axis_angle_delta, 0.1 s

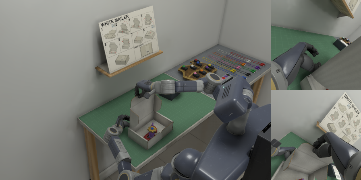R 605 -26 1034, 39 0 -92, 92 0 39, 0, tips 14 42 124, 23 52 126, 6 54 125, -10 43 56, -22 41 51. L 653 -23 814, -20 -88 -44, -97 22 0, 31, tips 15 -24 124, 24 -69 125, 6 -70 125, -10 -40 66, -22 -39 60. Base. Camera -286 825 1952, 60 -55 -58, -68 -74 1

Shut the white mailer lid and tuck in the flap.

right position: -1.2 0.0 -0.3; rotation: -0.02 -1.00 0.00 12.0; thumb: 0.7 3.8 -2.3; index: -0.5 -2.2 -1.1; middle: -0.2 -1.9 -1.2; ring: 0.0 0.1 0.0; little: 0.0 0.0 0.0
left position: 0.0 0.0 0.0; gripper: 3.1; thumb: 0.0 0.0 0.0; index: 0.0 0.0 0.0; middle: 0.0 0.0 0.0; ring: 0.0 0.0 0.0; little: 0.0 0.0 0.0
base: 0.0 0.0 0.0
